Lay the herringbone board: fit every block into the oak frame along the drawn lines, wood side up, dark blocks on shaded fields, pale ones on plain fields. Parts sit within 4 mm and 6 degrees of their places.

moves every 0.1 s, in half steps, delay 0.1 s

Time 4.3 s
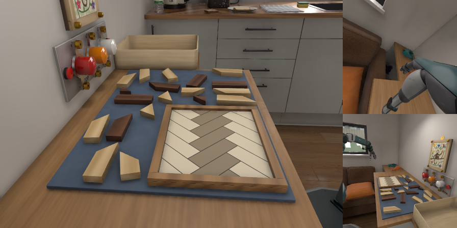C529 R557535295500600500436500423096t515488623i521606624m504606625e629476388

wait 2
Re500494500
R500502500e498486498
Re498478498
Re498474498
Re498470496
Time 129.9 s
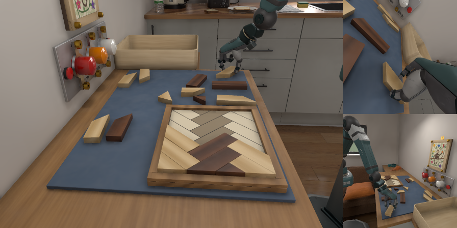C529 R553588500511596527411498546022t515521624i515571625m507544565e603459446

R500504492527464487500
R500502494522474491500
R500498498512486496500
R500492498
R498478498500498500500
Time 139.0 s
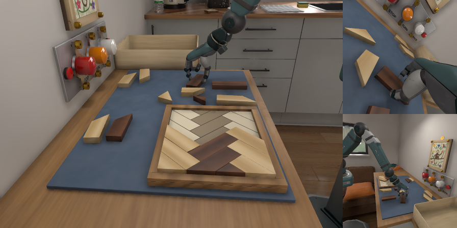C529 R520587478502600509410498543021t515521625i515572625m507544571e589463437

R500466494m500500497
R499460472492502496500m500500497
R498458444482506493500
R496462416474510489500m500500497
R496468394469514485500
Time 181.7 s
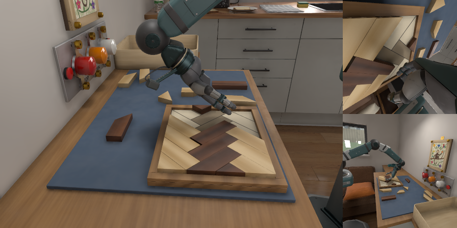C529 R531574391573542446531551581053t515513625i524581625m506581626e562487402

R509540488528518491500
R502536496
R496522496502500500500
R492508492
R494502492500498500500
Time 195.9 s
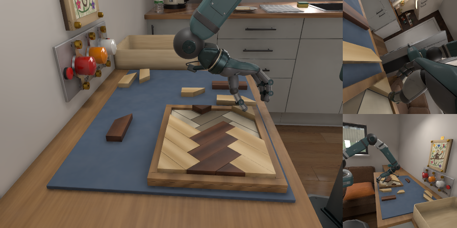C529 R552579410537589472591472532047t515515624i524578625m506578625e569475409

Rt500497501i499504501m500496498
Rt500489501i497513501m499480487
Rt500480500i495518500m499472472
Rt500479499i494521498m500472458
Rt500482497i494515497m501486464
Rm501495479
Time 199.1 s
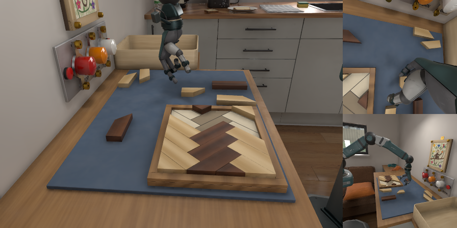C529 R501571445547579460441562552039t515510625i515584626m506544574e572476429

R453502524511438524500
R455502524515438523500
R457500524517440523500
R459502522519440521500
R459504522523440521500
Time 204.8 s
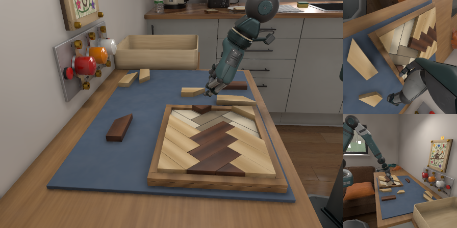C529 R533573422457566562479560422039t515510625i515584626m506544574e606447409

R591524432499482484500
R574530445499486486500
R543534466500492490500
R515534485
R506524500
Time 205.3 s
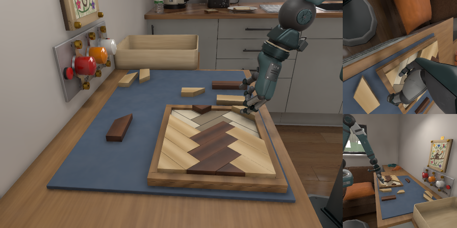C529 R546581413458569558491561421039t515510625i515584626m506544574e607446406

R506508508500502500500
R504500508500504500500
R502500506
R500500504
R500498502
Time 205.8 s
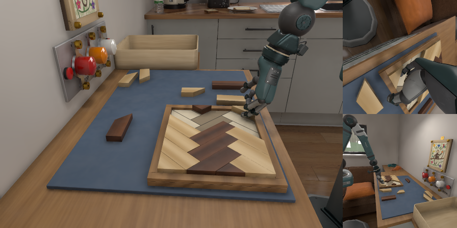C529 R547581414459569559489561421039t515510625i515585626m506544574e607446406

R498494500
R498488498
R498478498i500498500
R500472500i500499500
R500482500
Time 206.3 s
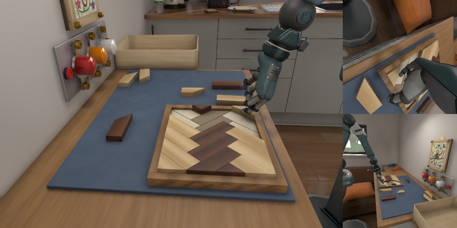C529 R546577414459570559489560421039t515510625i515584626m506544574e611445406

hold
hold
hold
R490490508498506502500
R475482519498512504500
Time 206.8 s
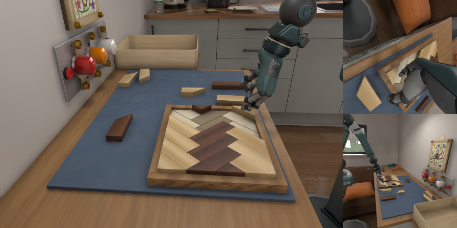C529 R546576415459570559488560421039t515510625i515584626m506544574e612445407

R446482540494524508500
R418486561493534512500
R401494576491540516500
R397498580489542518500
R395500582489542518500
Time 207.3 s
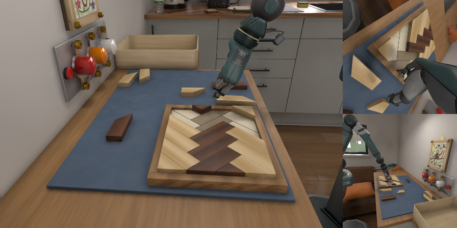C529 R522573433472571565454550426039t515510625i515584626m506544574e602449412

R395502584489540518500
R395506584489536520500
R395506582491534522500
R395508582489532522500
R397508582489532520500
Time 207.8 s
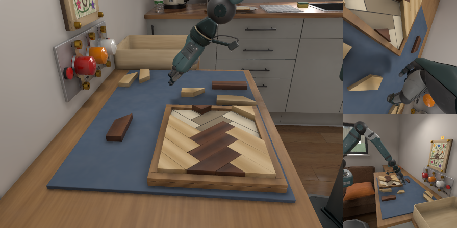C529 R497574453480573565427534440039t515510625i515584626m506544574e585460421

R397510582489530522500
R397512582489528522500
R397514582489528522500
R397516580489526524500
R401520578489524524500
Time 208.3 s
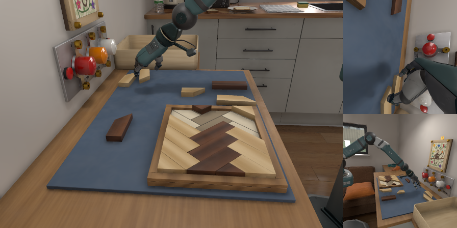C529 R470578475483577562409512460039t515510625i515584626m506544574e571480432

R409524570489522522500
R434528551493516516500
R461526528496508510500
R482514511
hold
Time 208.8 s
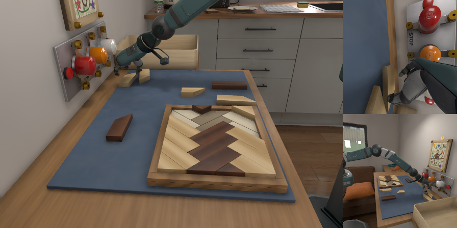C529 R455584487482579559404499471039t515510625i515584626m506544574e563498437

R498500500500500502500
R500500498
hold
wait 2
R500510500t500504500i500495500
R500520500
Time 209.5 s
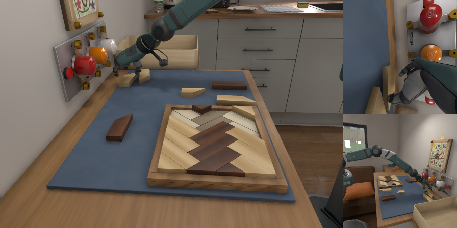C529 R455585486481579559404498472038t515510625i515583626m506544574e563498437

R500522500t500504500
R500516500t500504500i500495500
R500510500i500495500
Rt500504500i500495500
Rt500504500i500494500
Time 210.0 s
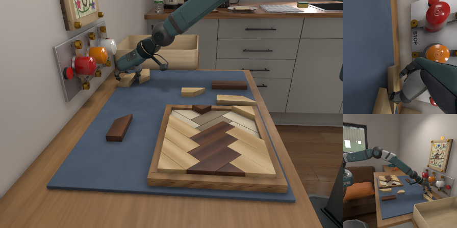C529 R455588486481579559404498472028t515516625i515575626m506544574e562501438

Rt500500499i500494500
Rt500503499i500496499m500500499
Rt500507499i500494498m500500497
Ri500496499
Rt500508499i500495499m500500497
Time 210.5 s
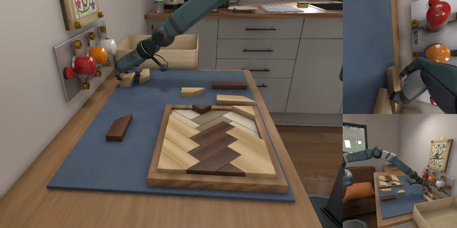C529 R455588486481579559404498472025t515518624i515571625m506544572e562501438

Rm500500497
Ri501494499m500500497
Rm500500497
Rm500500497
hold
R502496498m500500497
R502490498
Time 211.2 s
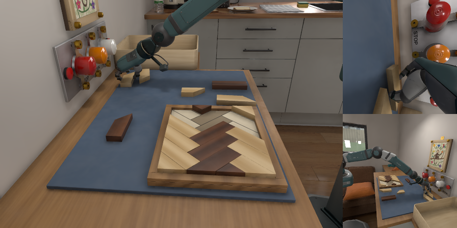C529 R455588486481579559404498472024t515519624i515571625m506544566e562501438

R506476496496502498500
R510464490492506498500
R521450479482512497500
R533444467472520493500
R544450456462528492500
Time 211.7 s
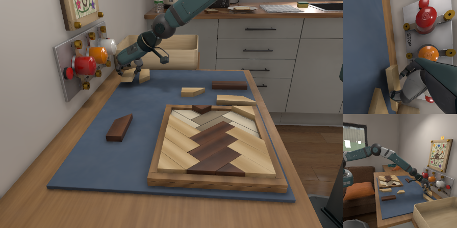C529 R459580483486584552402498478024t515519624i515571625m506544565e566490436

R554464446455536488500
R558478444453540486500
R560484441455544484500
R560490441457546484500
R560492439459548482500
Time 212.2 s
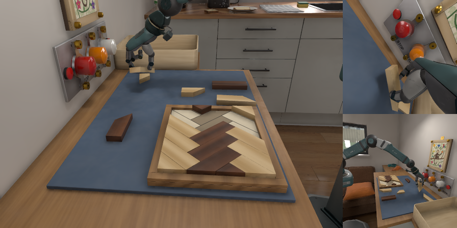C529 R476573465510599512402508516024t515519624i515571625m506544565e573476431

R562494439461548482500
R562494439465550479500
R564496439467552477500
R563498437471552475500
R565498435473552475500
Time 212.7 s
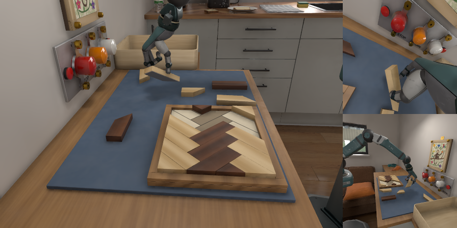C529 R491571449523594476419532549024t515519624i515571625m506544565e578468426

R567500433477554473500
R567500433481554473500
R567500431485554471500
R569500431489554468500
R573502427493554466500
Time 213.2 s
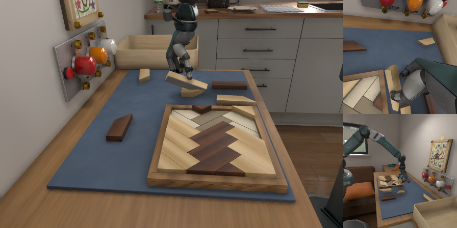C529 R509570430525581447461558571023t515519624i515571625m506544565e583462420

R575508425496554464500
R575512423502552464500
R577518421508550462500
R577522419514548461500
R573526421518542463500
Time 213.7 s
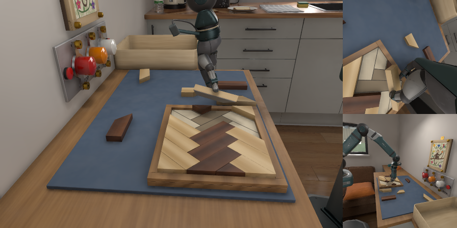C529 R531574407521576438523558578023t515519624i515571625m506544565e585459411

R565530431521536467500
R548530452517524477500
R529526473511512486500
R512514490
hold
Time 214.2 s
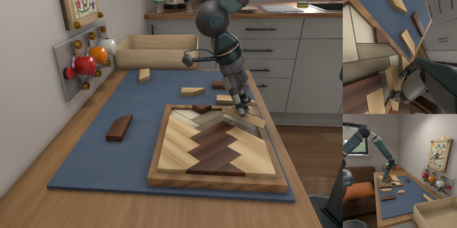C529 R542580395523580444547541578023t515519624i515571625m506544565e582462404

R500500502500500500500
hold
Rt501506500m500501500
hold
hold
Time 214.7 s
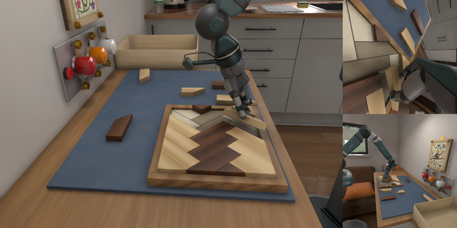C529 R542581396523579444547541578024t515519624i515571625m506544564e582462404

R500500500
hold
hold
R498498498504506498500
R498496496508512496500
R498498496
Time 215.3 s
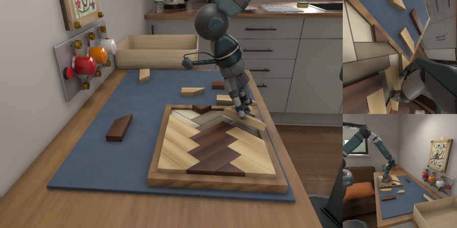C529 R542580395522581446552538577024t515519624i515571625m506545564e581462404

R498502498
R500510500
R500516500
R500514500
R500510500
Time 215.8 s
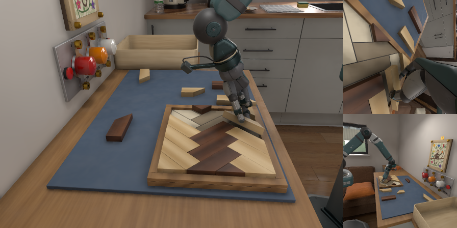C529 R542583395522581446552537577024t515519624i515571625m506545564e580464403

R500506500
hold
hold
hold
R500496500t500503500i500497500
R500492500t501500500i500499500
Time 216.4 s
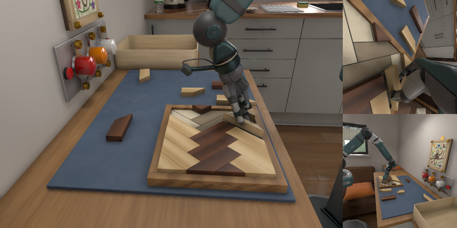C529 R541583395522581446552537577024t515519625i515572625m506545564e579464403

Rt500498500i500502500
R500496500t500496500i500504500
Rt499492500i500509500m500499502
R500498500t500494500m500499505
Rm500500506
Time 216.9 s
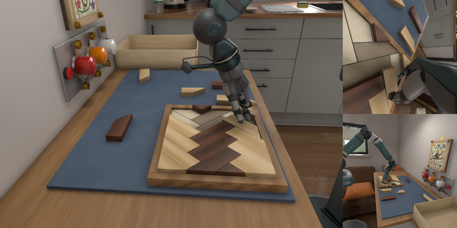C529 R541582395522581446552537577035t515512625i515580625m506544568e580463403

Ri500502500m500500506
Rm500500505
hold
hold
R488486502500502500500i500501500
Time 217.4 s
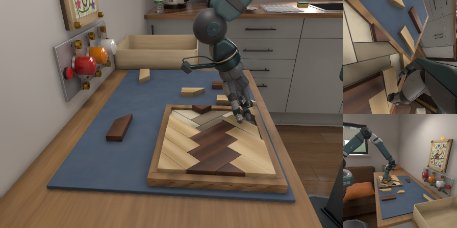C529 R541582395522581446552537577036t515511625i515581625m506544574e580463403

R474474507
R458472512500504500500
R447480514500504500500
R443498514500504500500
R450516512500504500500
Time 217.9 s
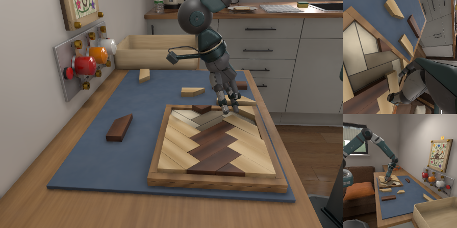C529 R529578398520581445555537575037t515511625i515582625m506544574e576467405

R470530507
R488532502
R500520500
R504508496
R506500492500498500500
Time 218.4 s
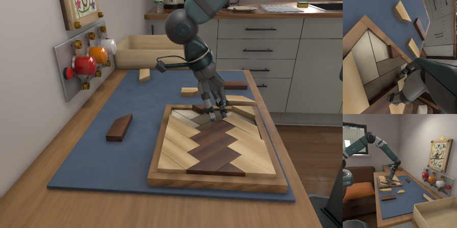C529 R526583398520581445555537575037t515511625i515582625m506544574e572472406

R506500490
R506500490500498500500
R506500492500498500500
hold
R500498500
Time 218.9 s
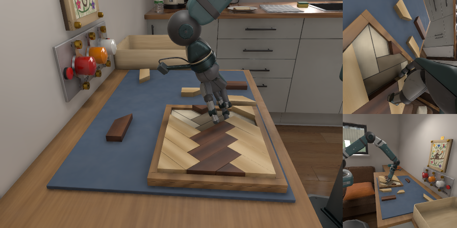C529 R528583396521581445554537576037t515511625i516583625m506544574e573471404

R500494502
R500488504i499499500
R500478504
R498474502
R498482502
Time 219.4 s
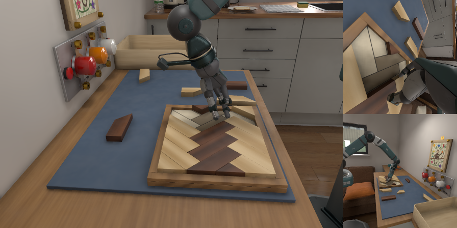C529 R527579396521581445554537576037t516511625i515582625m506544574e574469404

hold
hold
hold
R504488510498498506500t499498500i500503500
R509478526495496512500
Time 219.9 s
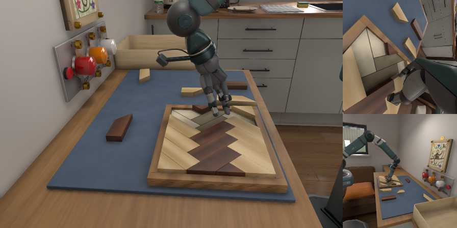C529 R528577398519581444552540576038t515510625i515583625m506544574e576468405

R518476555489490528500t500498500
R527482583486484543500
R534486601490478552500
R536490607496476556500
R537496607506474558500
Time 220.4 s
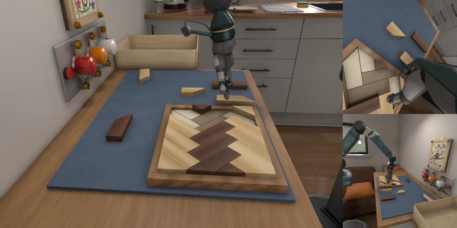C529 R535573423495579439516560578040t515509625i515585625m506544574e595452416

R537500607516474555500
R536506607526474553500
R537512609534474549500
R537518609542476542500
R534522607548478536500
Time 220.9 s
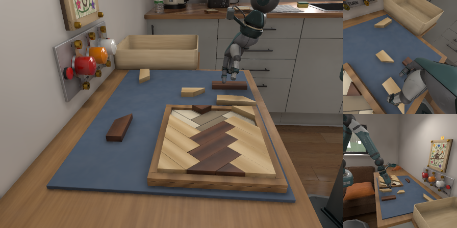C529 R543576451471587460474533591040t515509625i515585625m506544574e609447422

R532528599551480530500
R530534587549484522500
R523536561537490514500
R513532535522496507500
R507520518
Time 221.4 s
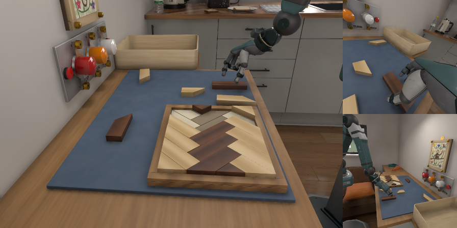C529 R548583467461591484461499592040t515509625i515585625m506544574e603453434

hold
hold
hold
hold
R500510500t500504500i501495500
R498520498500500502500
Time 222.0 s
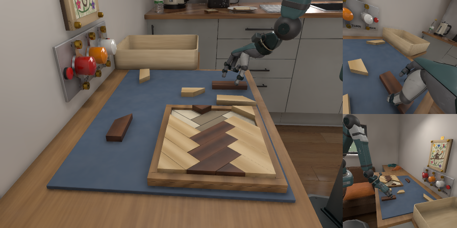C529 R548585468461591485461498592039t515510625i515584625m506544574e602454436

R498522498t500504500i500495500
R498516500t500503500i500495500
R500508500t500503500i500495500
Rt500503500i500495500
Rt500504500i500495500
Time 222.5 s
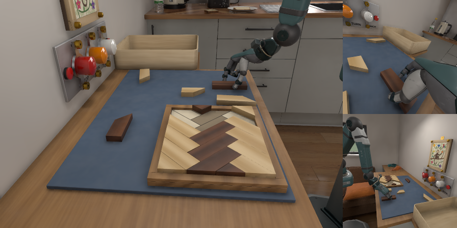C529 R548588468460590485461498592030t515515625i515575625m506544574e598457438

Rt500504500i500495500
Rt500501500i500498500
Rt500505499i500495499m500500498
Rt500506499i500495499m500500497
Rt500508499i501493499m500500497
